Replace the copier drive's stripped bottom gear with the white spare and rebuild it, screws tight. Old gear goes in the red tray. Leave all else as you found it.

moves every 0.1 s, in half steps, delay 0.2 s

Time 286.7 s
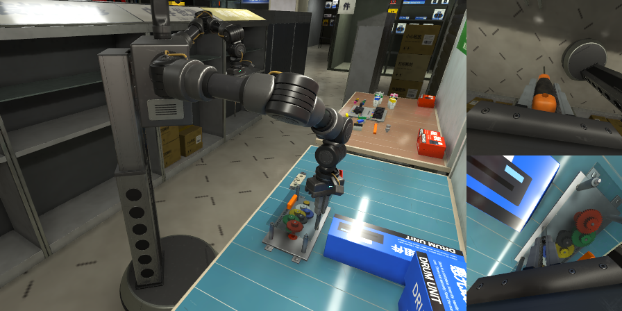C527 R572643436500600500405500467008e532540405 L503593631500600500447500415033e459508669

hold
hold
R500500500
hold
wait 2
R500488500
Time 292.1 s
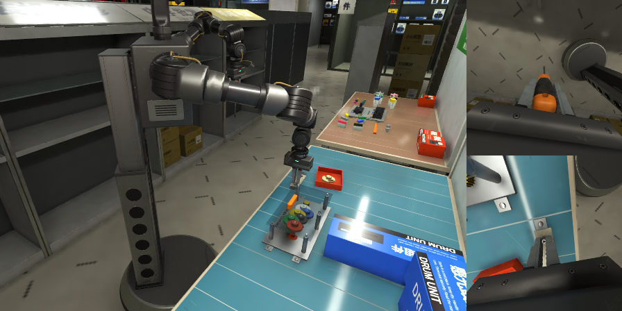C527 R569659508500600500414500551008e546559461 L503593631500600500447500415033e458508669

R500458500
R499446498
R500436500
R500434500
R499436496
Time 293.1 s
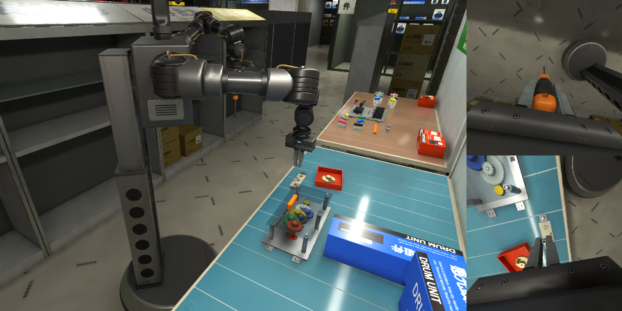C527 R567636504500600500414500551008e548543454 L503593631500600500447500415033e458508669

R450500387
R449502386
R450500387e463494390
R450500387e454492392
R449500386e448490394
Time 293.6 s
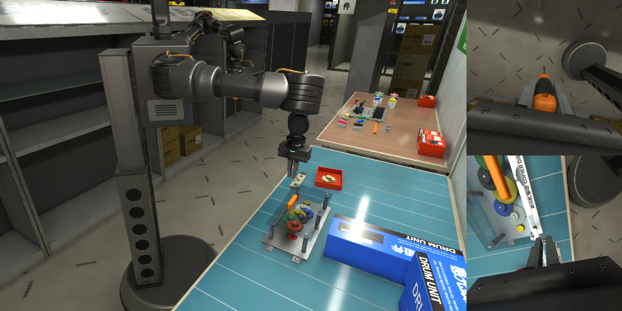C527 R555635478501600500414500551008e543542427 L503593631500600500447500415033e458508669

R450500387e438496394
R449502386e429500396
R450500387
R449500386
R450500387
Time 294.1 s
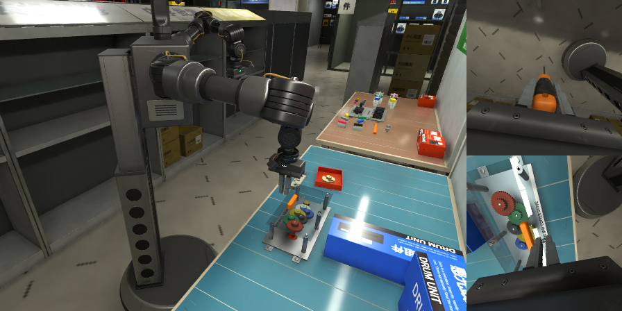C527 R543635451500600500414500551008e529541401 L503593631500600500447500415033e458508669

R455504396
R461510412
R472516439
R486516468
R496512488
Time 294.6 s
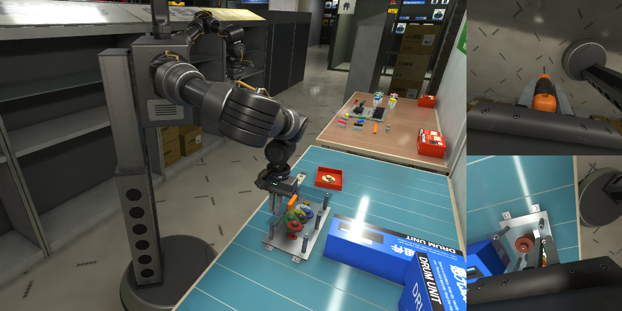C527 R532637426500600501414500551008e507542380 L503593631500600500447500415033e459508669

R500508497
hold
hold
hold
hold
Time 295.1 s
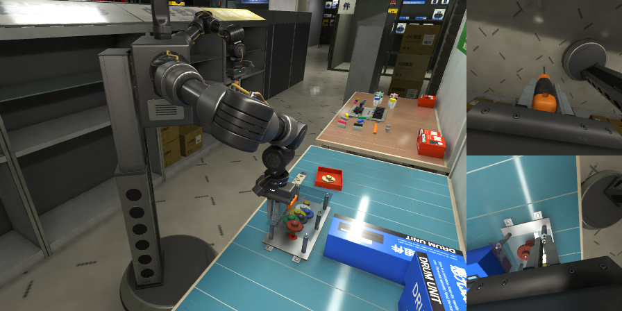C527 R531639423500600500414500551008e503543377 L503593631500600500447500415033e459508669

hold
hold
R500502503497500500500
R500506503496500501500
R500510503491500502500
R502512503490500500500
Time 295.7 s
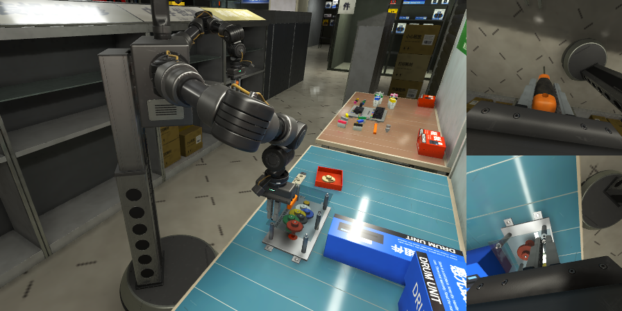C527 R531639424500600500414500551008e504543377 L503593631500600500447500415033e459508669

R502512503493500500500
R501512502496500501500
R502510499
R500508497
R502510499
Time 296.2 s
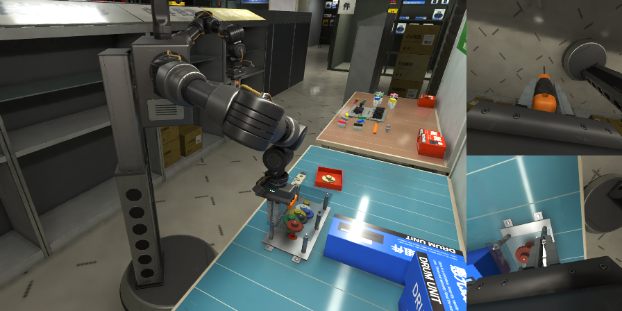C527 R532642424499600494414502551008e509544381 L503593631500600500447500415033e459508669

R500512497
hold
hold
hold
hold
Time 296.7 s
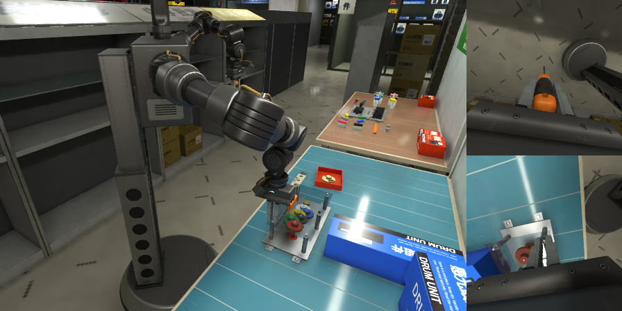C527 R532642424499600493414503551008e509544381 L503593631500600500447500415033e459508669

R501506502
R501504502
R500500500
R500494500503500500500
R499488498506500498500
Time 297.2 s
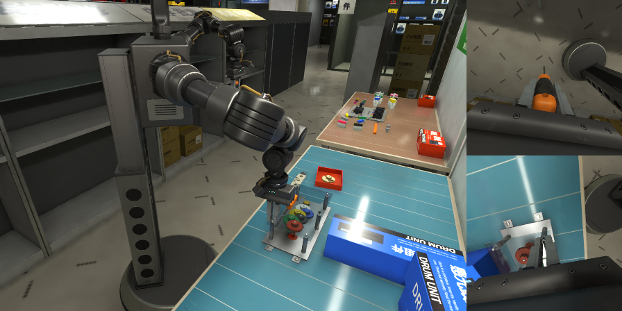C527 R532642424499600493414503551008e509544381 L503593631500600500447500415033e459508669

R498482497509500498500
R496484495509500498500
R498488497507500500500
R499494498
R500496500
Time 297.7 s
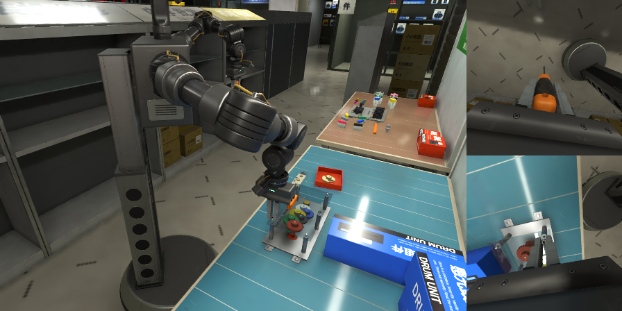C527 R531640424500600498414501551008e505543378 L503593631500600500447500415033e459508669

hold
hold
hold
R500502500495500504500
R501506502489500506500e537492522
R502508503483500508500
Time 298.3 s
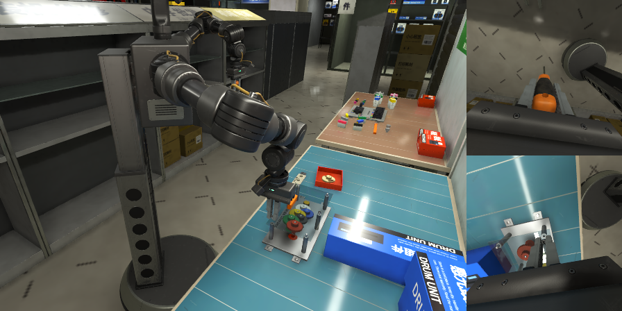C527 R531639424500600500414500551008e504543377 L503593631500600500447500415033e459508669

R505508504480500510500
R504508505478500511500
R502508506478500511500
R500508503485500506500e546492541
R500508500491500504500e529492528
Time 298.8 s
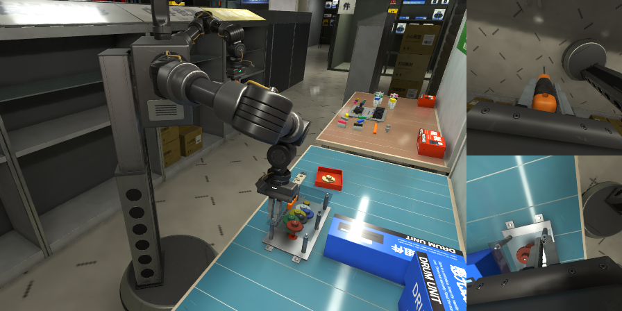C527 R532640424494599489414501551008e515542386 L503593631500600500447500415033e459508669

R502508499e514496515
R500508500e506500505
R500508500
R500508500
hold
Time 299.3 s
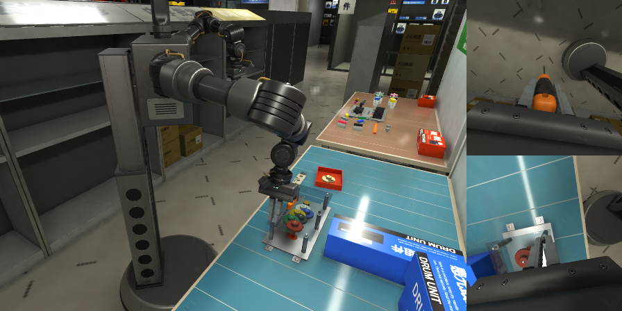C527 R532642425490597479414502551008e522541393 L503593631500600500447500415033e459507669

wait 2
R500506500
R500502500502500499500
R499498498503500498500
R500492497508500497500
R498486497515500494500
